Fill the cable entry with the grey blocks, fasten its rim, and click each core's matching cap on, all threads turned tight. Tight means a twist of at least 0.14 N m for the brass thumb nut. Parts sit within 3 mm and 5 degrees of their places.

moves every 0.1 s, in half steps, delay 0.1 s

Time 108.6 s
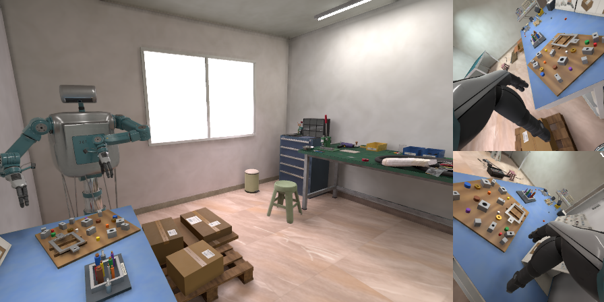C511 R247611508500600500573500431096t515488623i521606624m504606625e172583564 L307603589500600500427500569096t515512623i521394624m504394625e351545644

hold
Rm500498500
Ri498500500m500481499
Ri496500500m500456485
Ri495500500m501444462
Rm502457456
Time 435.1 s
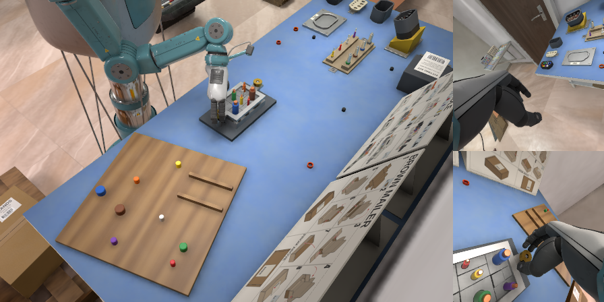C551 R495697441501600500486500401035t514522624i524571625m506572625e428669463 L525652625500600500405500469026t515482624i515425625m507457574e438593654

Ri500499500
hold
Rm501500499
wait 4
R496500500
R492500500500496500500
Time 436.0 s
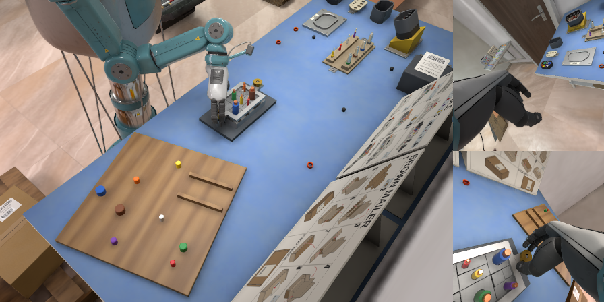C551 R495697441501600500487500401033t515523624i524570625m507571625e428669463 L525652625500600500405500469026t515482624i515425625m507457574e438593654

R494500500500464500500e468510468
R498500500500432500500e446512433
R498502500500416500500
R500502500500412500500
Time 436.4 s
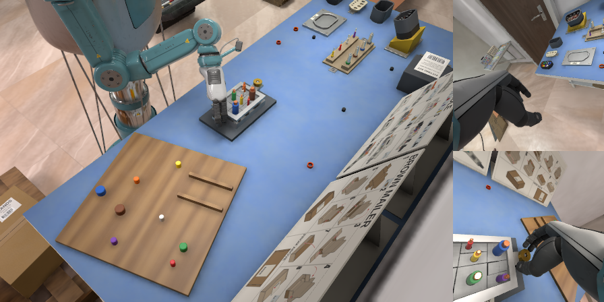C551 R494697441501600499519499402033t515523624i524570625m507571625e422671456 L525652625500600500405500469026t515482624i515425625m507457574e438594654

R500500500500412500500
R500498500500418500500
R500498500502448500500
R500500500
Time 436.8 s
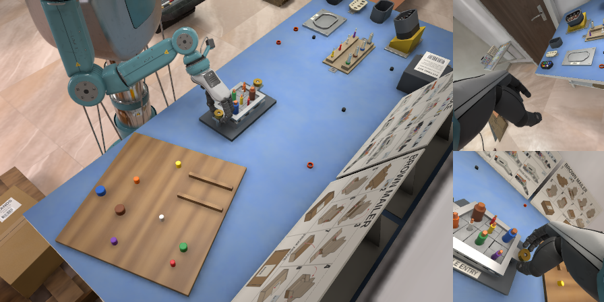C551 R494697441500600499572499431033t515523624i524570625m507571625e409670441 L525652625500600500405500469026t515482624i515425625m507457574e438593654

R502500500500498500500
hold
hold
hold
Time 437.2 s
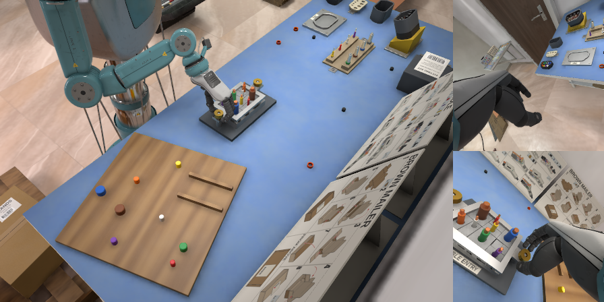C551 R494697442500600500574499433033t515523624i524570625m507571625e408670438 L525652625500600500405500469026t515482624i515425625m507457574e438593654

R500500500
Rt501502500i500498500m500498500
Rt501507500i500492500m500492500
R498502498502500500500t500511500i500489500m500489500
Rt500511500i500490500m500489500
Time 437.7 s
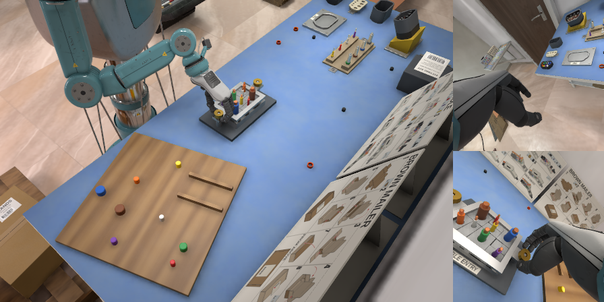C551 R494697441500600500574500433025t515526624i524566625m507567625e408670438 L525652625500600500405500469026t515482624i515425625m507457574e438593654

Rt500498500i499500500m500495500
Rt500507498i499496499m499498499
Rt502523492i498488496m499491495
Rt504537484i497481493m499485492
Rt503531487i497484493m499487493
